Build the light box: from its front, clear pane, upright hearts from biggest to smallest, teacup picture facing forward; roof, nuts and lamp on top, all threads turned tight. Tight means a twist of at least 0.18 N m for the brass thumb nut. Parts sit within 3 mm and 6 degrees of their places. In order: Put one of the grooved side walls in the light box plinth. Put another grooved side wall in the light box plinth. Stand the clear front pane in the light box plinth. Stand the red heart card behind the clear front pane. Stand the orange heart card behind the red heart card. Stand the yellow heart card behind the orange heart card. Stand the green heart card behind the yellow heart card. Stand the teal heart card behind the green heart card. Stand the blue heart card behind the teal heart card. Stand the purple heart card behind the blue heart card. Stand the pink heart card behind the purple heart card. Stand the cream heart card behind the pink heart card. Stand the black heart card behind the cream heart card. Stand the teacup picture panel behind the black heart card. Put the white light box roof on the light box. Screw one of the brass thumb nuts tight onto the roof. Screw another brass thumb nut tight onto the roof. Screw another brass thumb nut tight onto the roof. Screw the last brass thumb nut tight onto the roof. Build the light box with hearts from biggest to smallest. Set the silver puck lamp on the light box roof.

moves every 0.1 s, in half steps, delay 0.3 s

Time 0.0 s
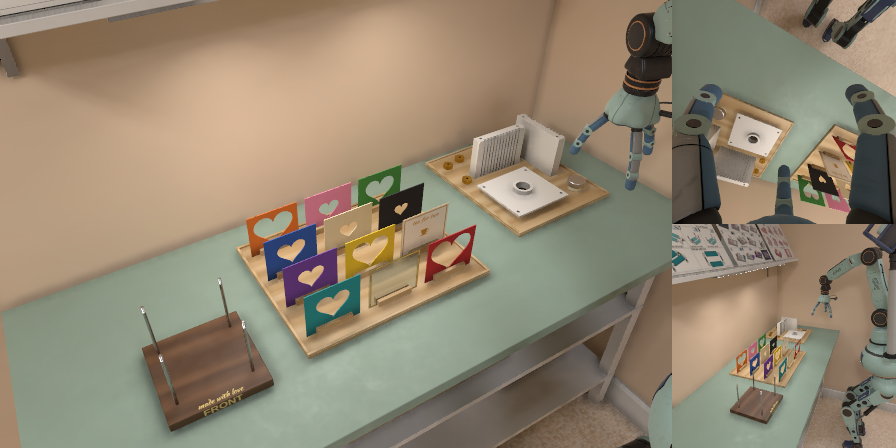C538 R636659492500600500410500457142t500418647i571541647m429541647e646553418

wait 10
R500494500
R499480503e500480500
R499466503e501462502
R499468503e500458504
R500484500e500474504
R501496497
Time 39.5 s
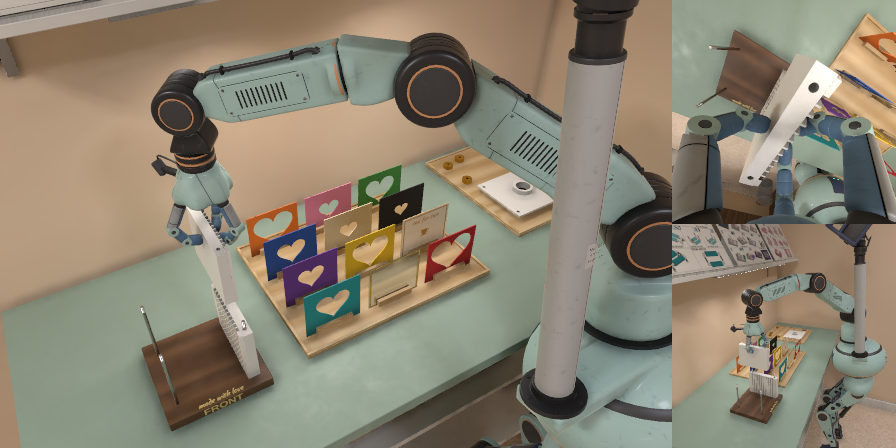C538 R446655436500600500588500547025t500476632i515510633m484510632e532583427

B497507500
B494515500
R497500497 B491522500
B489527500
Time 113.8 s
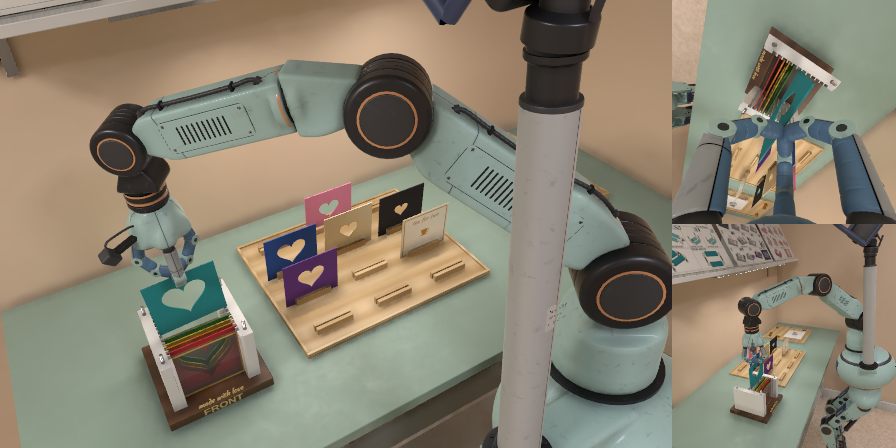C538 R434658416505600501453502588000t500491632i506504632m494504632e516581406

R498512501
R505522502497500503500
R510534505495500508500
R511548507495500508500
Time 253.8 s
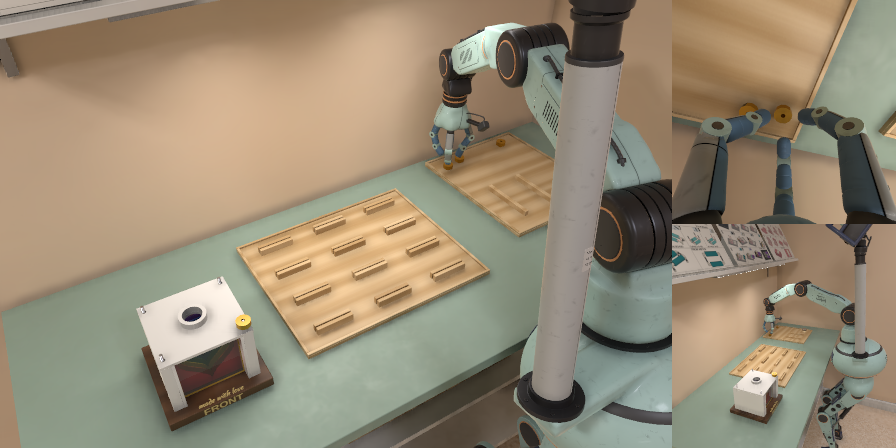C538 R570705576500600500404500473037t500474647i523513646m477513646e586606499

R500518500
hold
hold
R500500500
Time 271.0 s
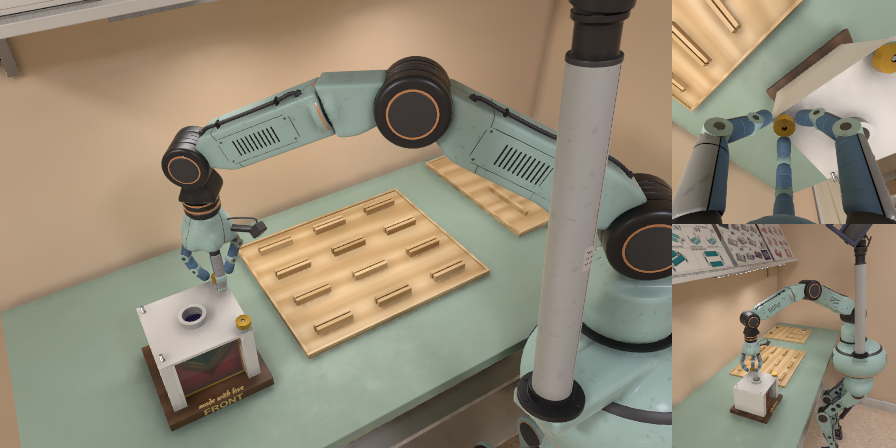C538 R444679439500600501456501410032t500476646i521512646m479512646e526591429

R500500500502380499500
R500498500500382500500
R500498500500380500500
R500500500500392500500
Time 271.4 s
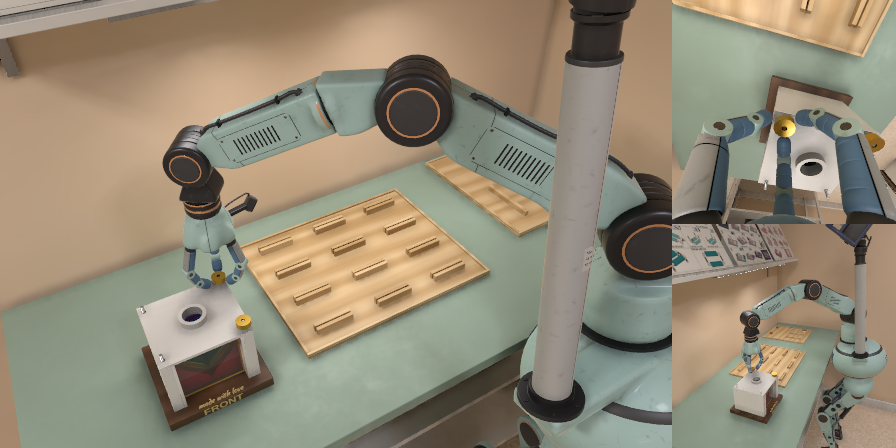C538 R444679439499600500532501405032t500476646i521512646m479512646e526591429

R500500500500434500500
R500500500500478500500
hold
hold
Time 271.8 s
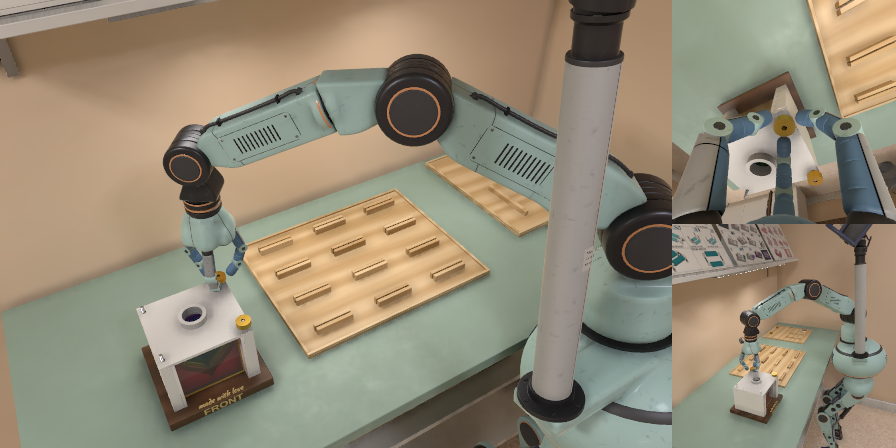C538 R444679439499600500595501468032t500476646i521512646m479512646e526591429

Rt500504500i497498500m504498500
R500502500
R500502500500504500500t500504500
R500502500500514500500t500504500i497498500m504498500
R500500500500530500500t500504500i497498500m504498500
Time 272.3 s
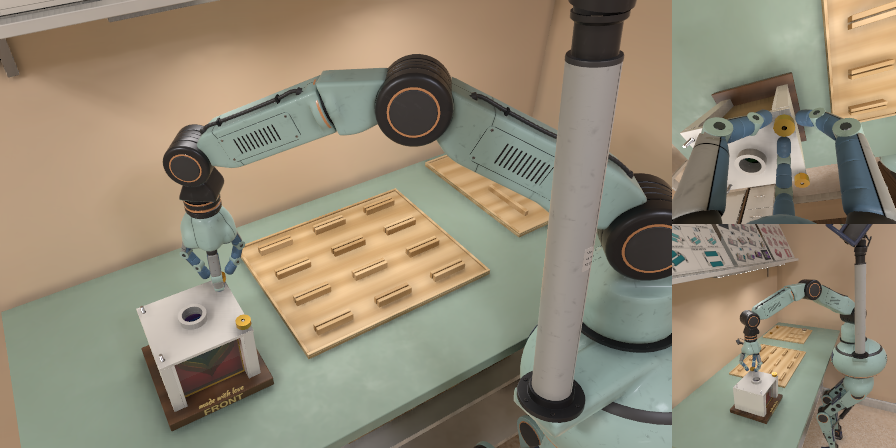C538 R444679439499600500596501472030t500478646i520511646m480512646e526591429

R500500500500562500500t500502500i497498500m504498500
R500500500500590500500i499500499m502499499
R500500500500604500500t500505497i494498497m506495496
R500500500500606500500t500508496i489496495m510492494
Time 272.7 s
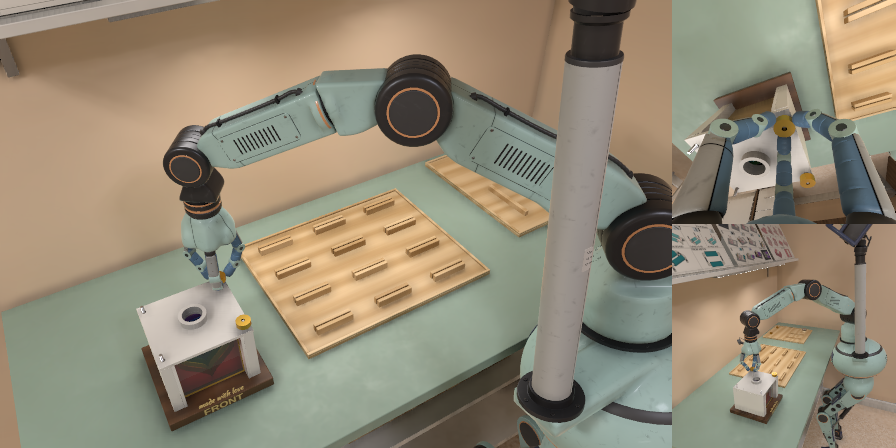C538 R444679439499600500590501456022t500481647i517509646m484510647e526591429

R500500500500608500500t500509495i487495494m511491493
R500500500500608500500
R500498500500604500500t500508497i488496495
R498498501500604500500
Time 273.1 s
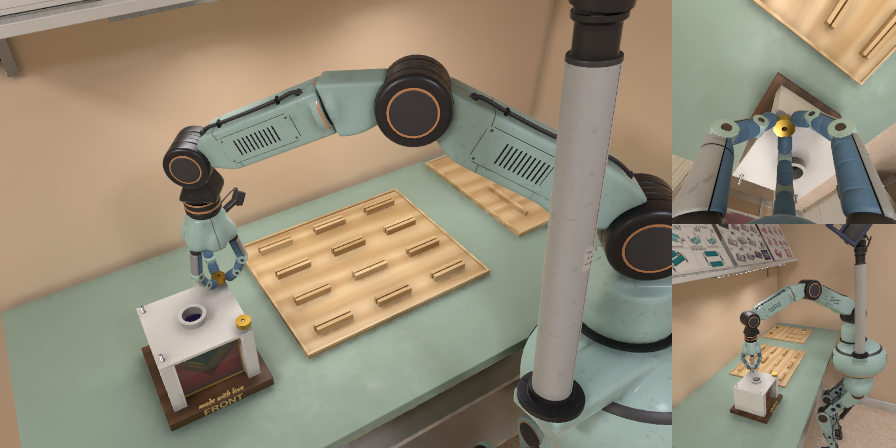C538 R444679439500600501533501406020t500483646i517508646m485510646e526591429

R498498501500604500500i488497495
R498498501501606502500
R498498501501606502500
R500498500498606501500
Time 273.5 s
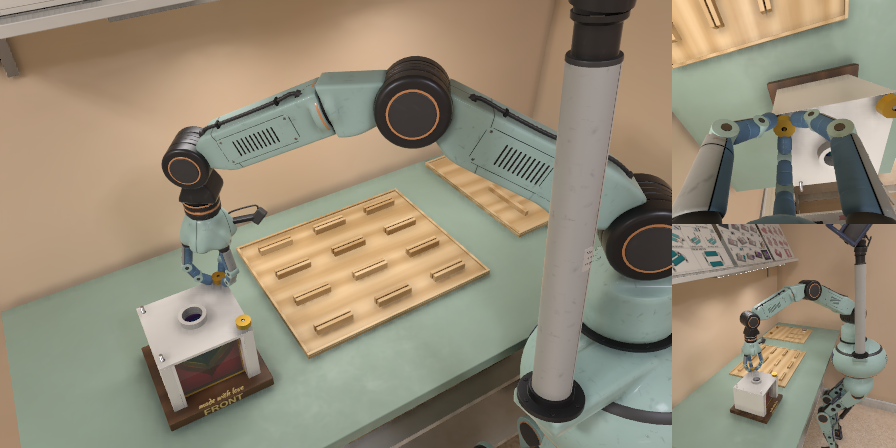C538 R444679439501600501457501410020t500483646i517508646m485510646e526592429

R498498501498604501500
R499498503500606500500
R501498502500606500500
R501498502500608500500
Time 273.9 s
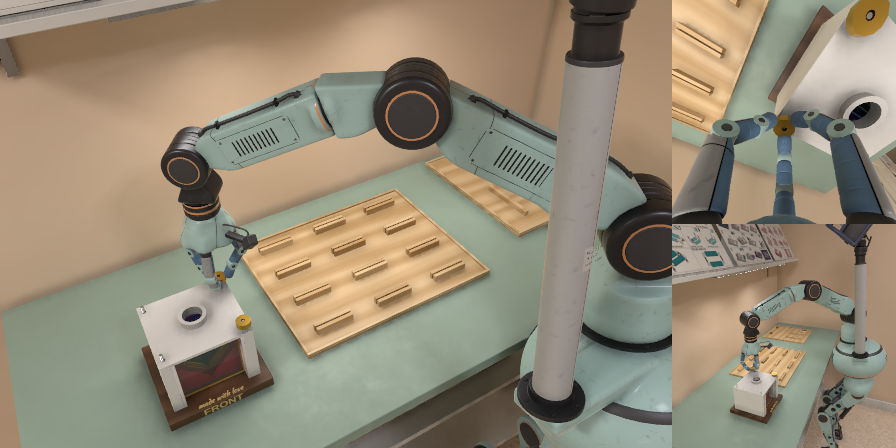C538 R444679439501600501409501458020t500483646i516508646m485510646e526592429

R499498503500606500500
R501498502500606500500
R501498502501606502500
R501498502501606502500
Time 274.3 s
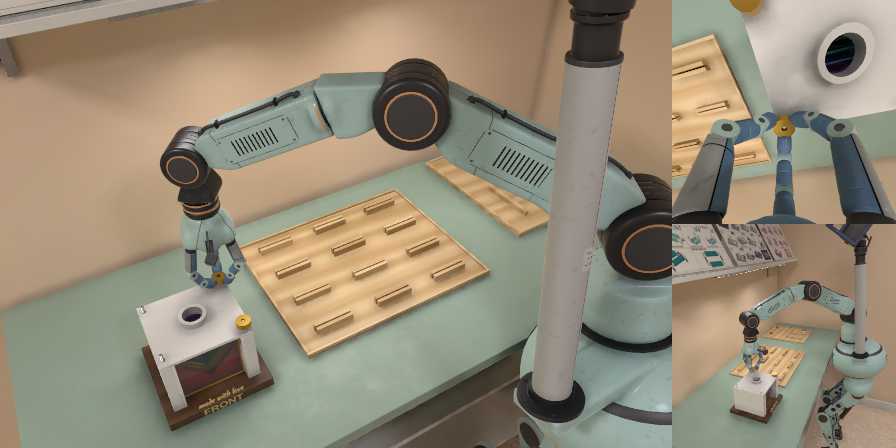C538 R444679439501600500407501536020t500483646i516508646m485509646e525593429

R501498502498606501500i488498495m510491495
R501498502498606501500
R501498502500608500500
R502498499500606500500
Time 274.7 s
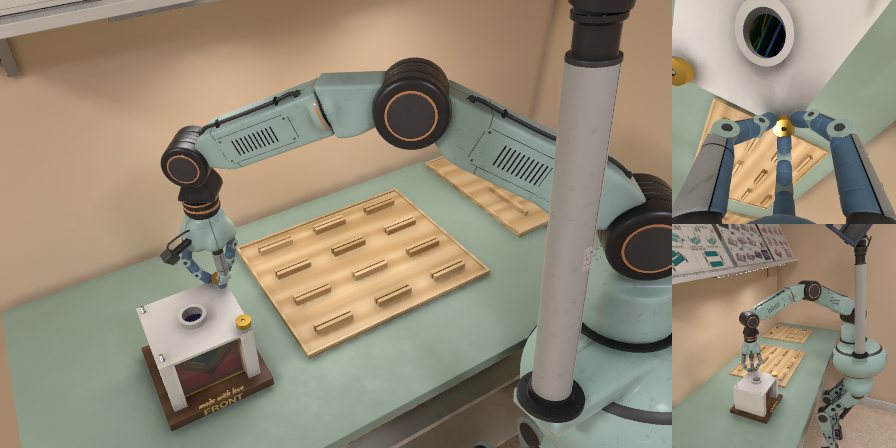C538 R444679439501600499459501591020t500482646i516508646m485509646e526592429

R502498499500604500500
R502498499500606500500
R502498499500606500500
R500498500500604500500
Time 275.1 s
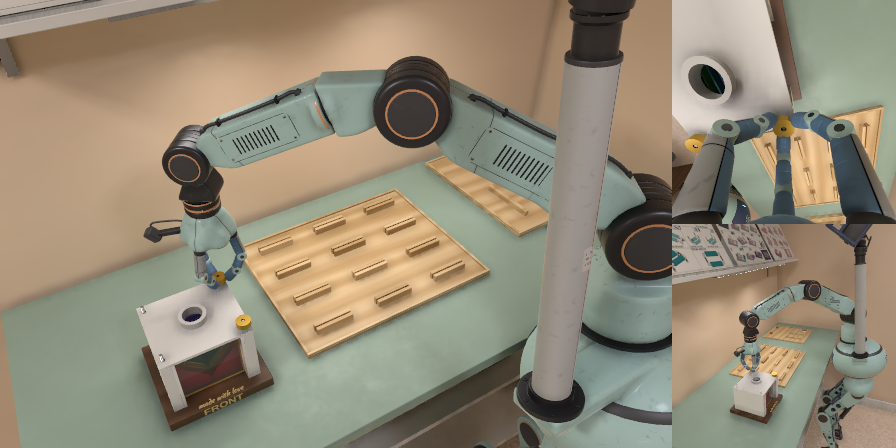C538 R444679439499600498546502589020t500482646i515509646m484509646e526591430

R500498500500604500500
R502498499500574500500m512492493
R502498499500530500500
R499498498500506500500
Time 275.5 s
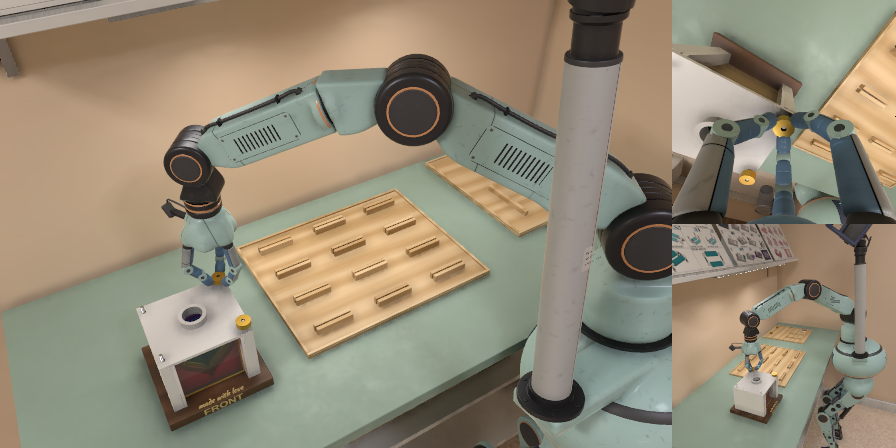C538 R444679439499600499596501529020t500483646i515509646m484509647e526591430

hold
Ri490497495m511493494
Rt500503498i495499498m505497497
R500498500500498500500t500499500i501500500m499500500
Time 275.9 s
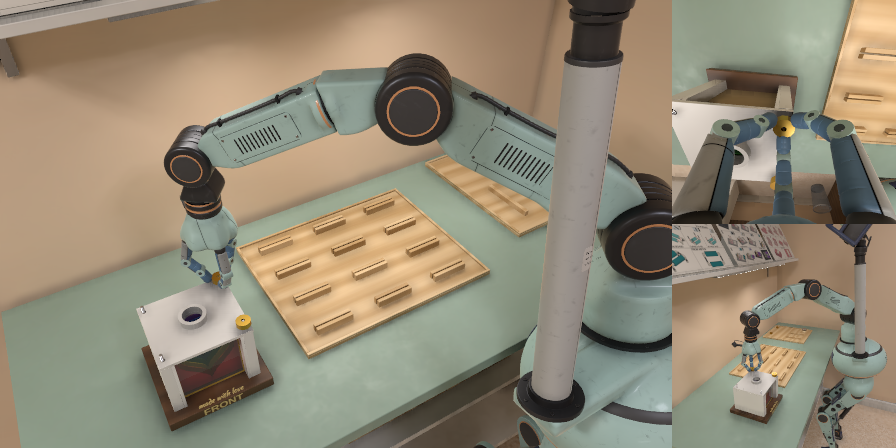C538 R444679439499600499600501506020t500483646i515509646m484509646e526591430

R502498499500490500500t500497500i502501500m498501500
R502498499500478500500t500495500i504502500m496502500
R500500500500446500500
R500500500500408500500i502501500
R500500500500388500500t500498500i501501500
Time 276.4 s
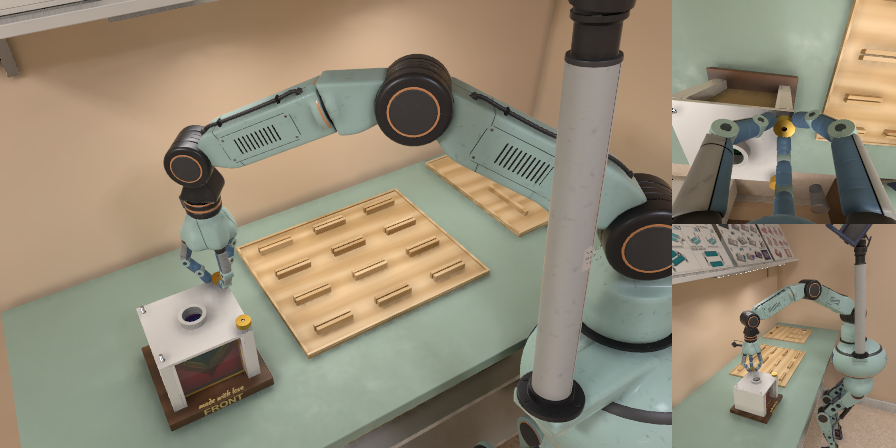C538 R444679439499600499600501509023t500481646i517510646m482510647e526591430

R500500500500382500500i501501500
R500500500500380500500
R500500500500380500500
R500500500500380500500i501500501
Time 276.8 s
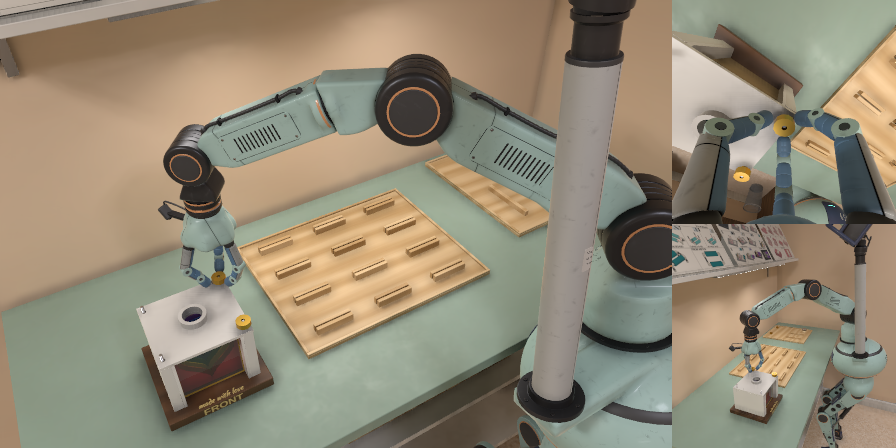C538 R444679439499600499577501564030t500477646i520511646m479512647e526591430

R500500500502382499500
R500500500502378499500
R500500500500378500500
R500500500500382500500
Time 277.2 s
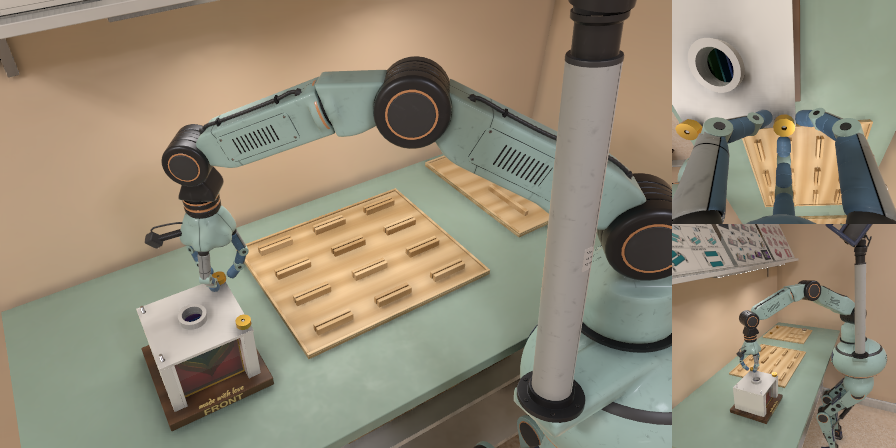C538 R444679439501600499488502599032t500476646i521512646m479512647e526592430

R500500500500380500500
R500500500500378500500
R500500500502378499500
R500500500502382499500
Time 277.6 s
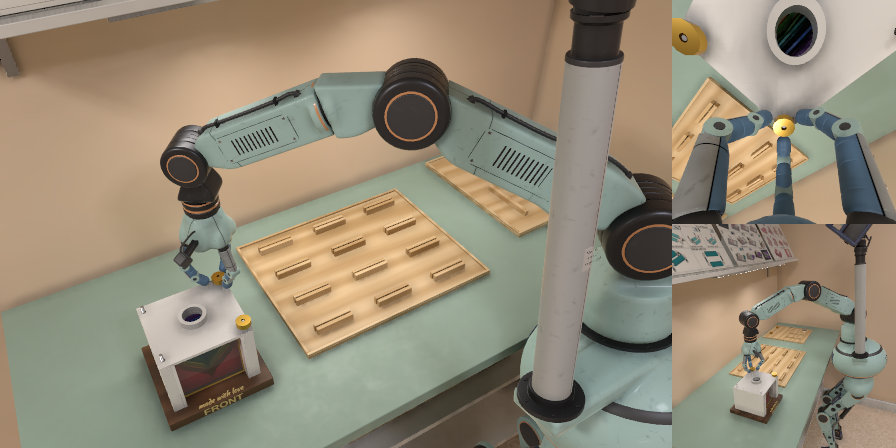C538 R444679439501600500415501553032t500476646i521512647m479512647e526592429

R499500498499382498500
R500500500499380498500
R500500500500382500500
R500500500501380502500
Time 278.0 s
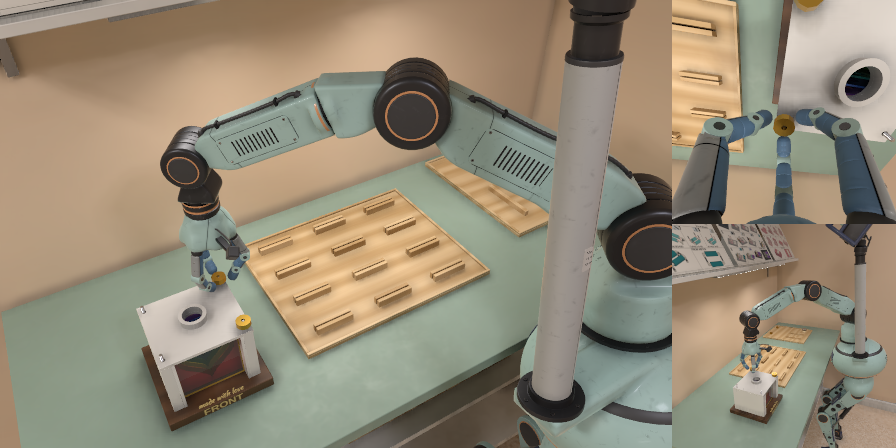C538 R444679439501600501406501466032t500476646i521512647m479512647e526592429

R500500500502380499500
R500500500502380499500
R500500500500380500500
R501500502500382500500
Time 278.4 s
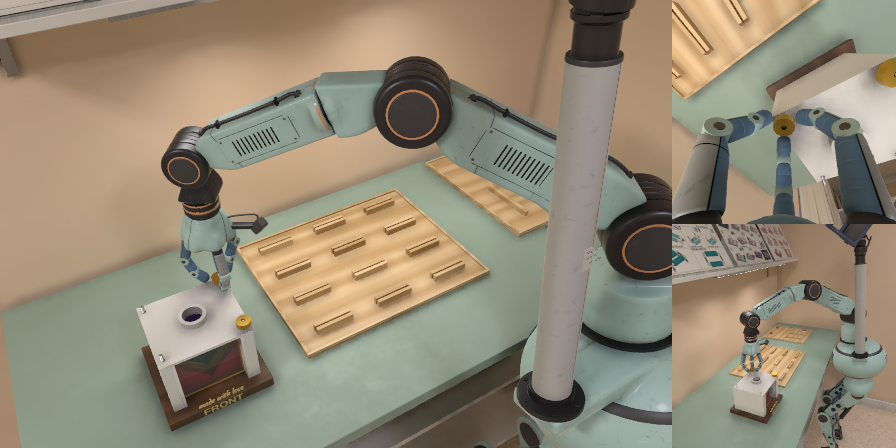C538 R444679439500600501468501405032t500476646i521512647m479512647e526591429

R500500500500382500500
R500500500500380500500
R500500500500380500500
R500500500500414500500
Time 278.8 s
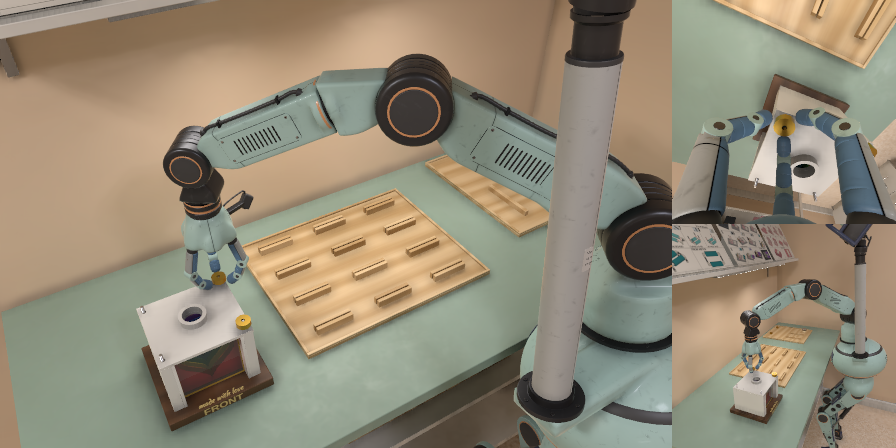C538 R444679439499600501544501410032t500476646i521512647m479512647e526591429

R500500500500464500500
hold
hold
Rt500504500i495497500m504498500
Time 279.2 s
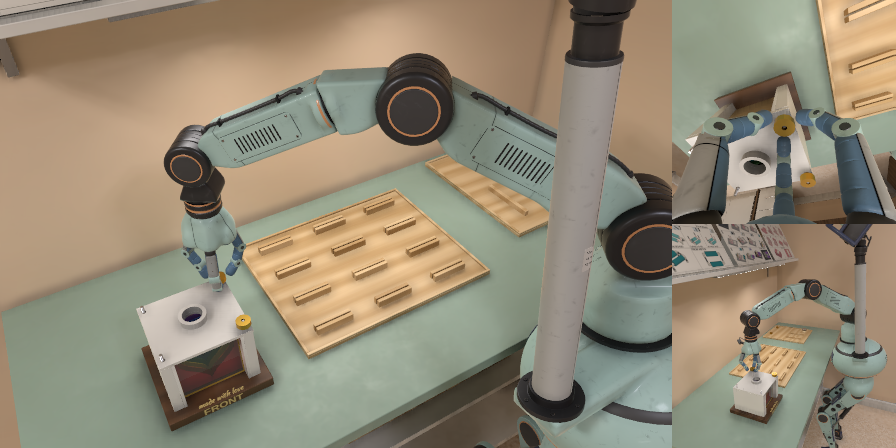C538 R444679439499600499596501471032t500476646i521512647m479512647e526591430

hold
R500502500500506500500t500504500i495497500m504498500
R500502500500516500500t500504501i495497500m504498500
R500500500500532500500t500504501i499500500m501500500
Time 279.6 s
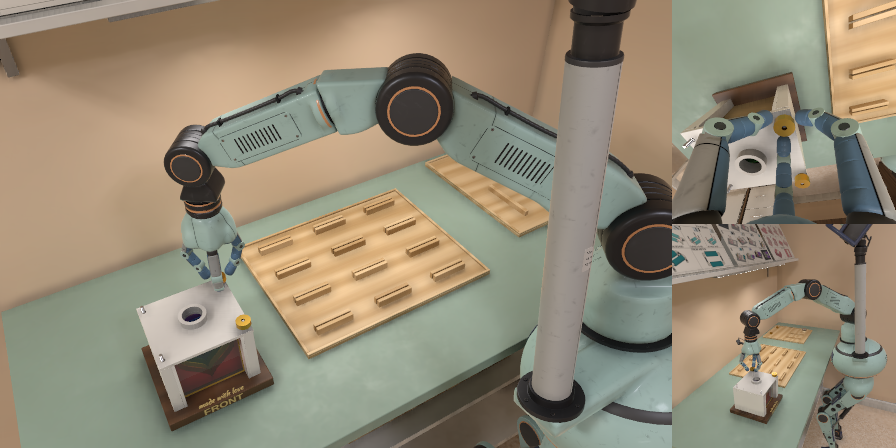C538 R444679439499600499596501472026t500479646i518510647m481510647e526591430

R500500500500564500500t500505500
R500502500500594500500t500503498i494498497m505496498
R500502500500606500500t500506496i488494494m510493495
R502500499500604500500t500508495i484492492m514491493
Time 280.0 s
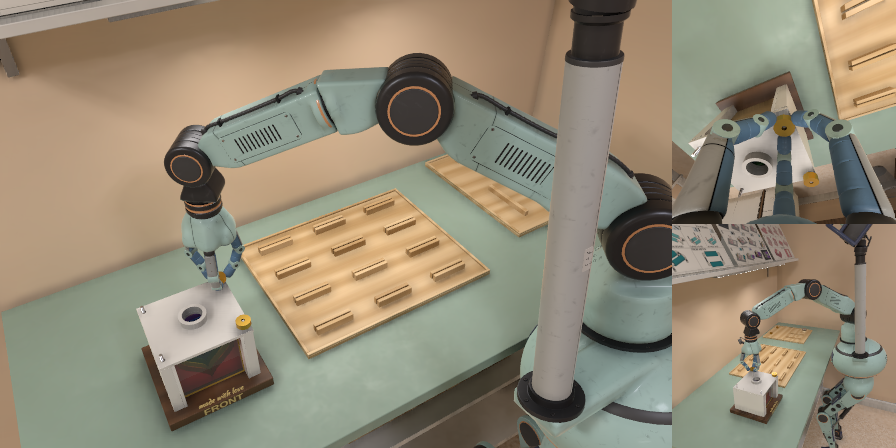C538 R444679439499600500585501447023t500482648i517509648m483511647e526591429

R500500500500604500500
R500500500500608500500t500509496i486493493m512494494
R500498500500606500500
R500498500500604500500
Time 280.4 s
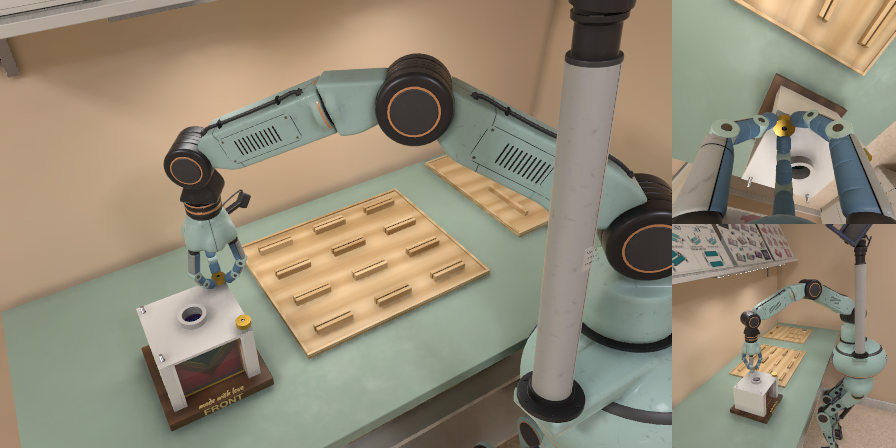C538 R444679439499600501532501405020t500482646i516508647m484509646e526591429

R500498500500606500500
R500498500500608500500
R500498500500606500500
R500498500501606502500
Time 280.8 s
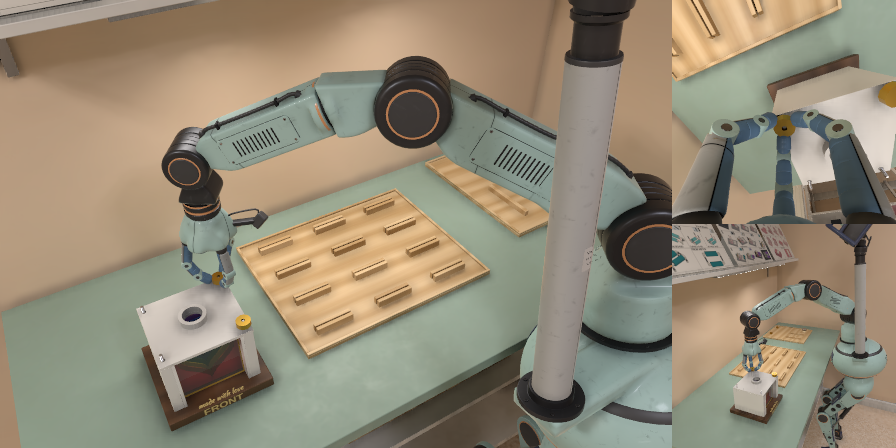C538 R444679439500600502446502416020t500482646i516508647m484509646e526592429

R500498500501604502500
R500498500500604500500
R498498501498606501500
R498498501498608501500
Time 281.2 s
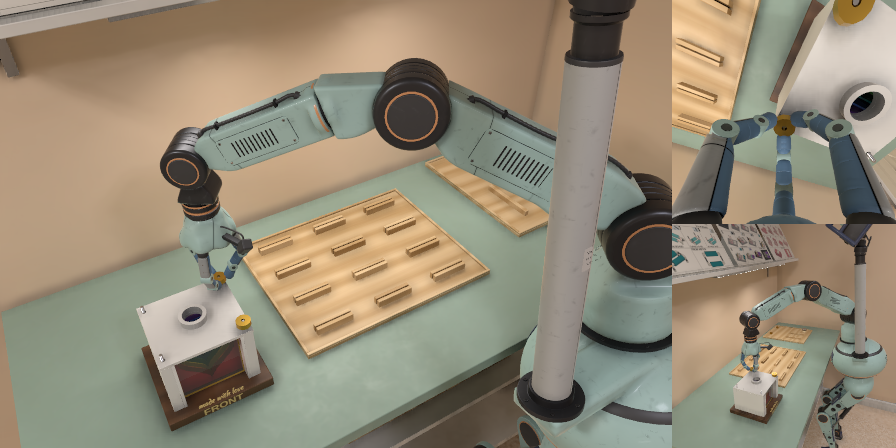C538 R444679439501600502405501470020t500482646i516508647m484509646e526592429

R500498500500606500500
R500500500500606500500
R500498500500606500500
R500498500500606500500
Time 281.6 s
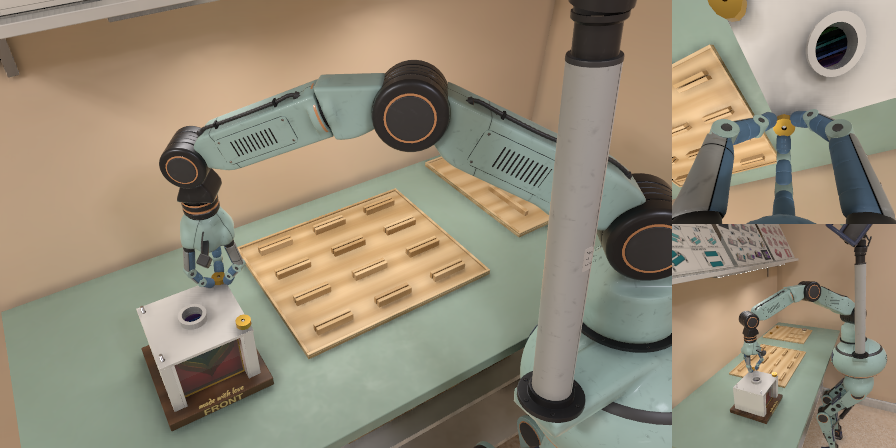C538 R444679439502600500412502547020t500482646i516508647m484509646e525593429

R498500501500606500500
R500498500501606502500
R500498500501606502500
R500498500498606501500
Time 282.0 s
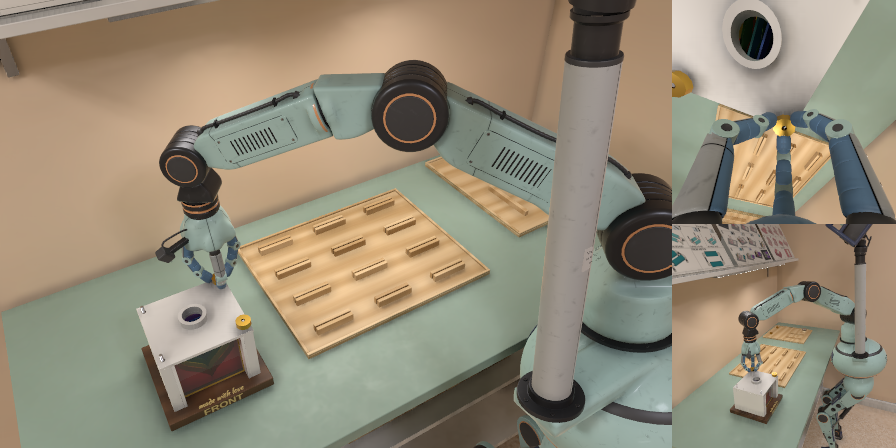C538 R444680439502600499480502598020t500482646i516508647m484508646e525593430

R500498500498606501500
R500498500500606500500
R500498500500606500500
R500498500500606500500i486495494m512495494
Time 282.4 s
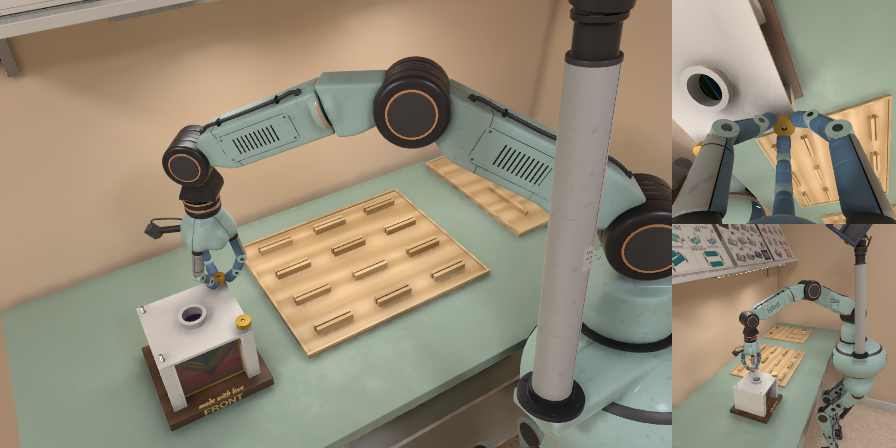C538 R444680439500600498548502588020t500482646i516508647m484509646e526592430

R500498500500602500500
R500498500500570500500
R501498502500528500500
Ri485494493
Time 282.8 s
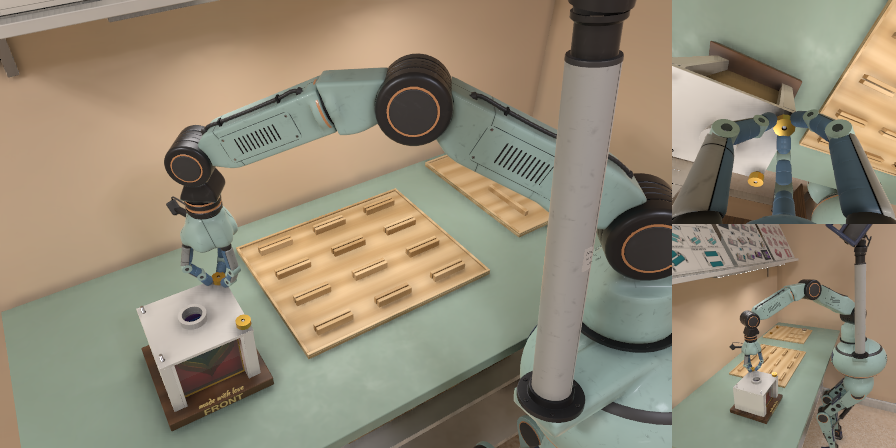C538 R444680439499600499598502518020t500482646i516508647m485509646e526591430

hold
Rt500507497i488495494m511495495
R500498500500498500500t500503499i495498498m505498498
R500498500500496500500t500499500i501500500m499500500
